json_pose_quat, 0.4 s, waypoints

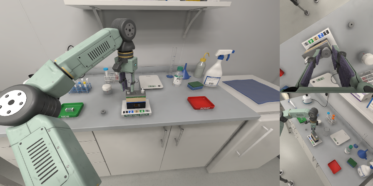R 667 -151 149, 0 0 -100, 73 68 0, 33. Base. Camera 237 -34 420, 76 -32 -57, -39 -92 0
{"arm": {"position": [0.667, -0.151, 0.149], "rotation": [0.001, 0.398, 0.917, -0.002], "gripper": 0.033}, "base": [0.000, 0.000, 0.000]}

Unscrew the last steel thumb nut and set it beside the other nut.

{"arm": {"rotation": [0.000, 0.380, 0.925, -0.001], "gripper": 0.019}}
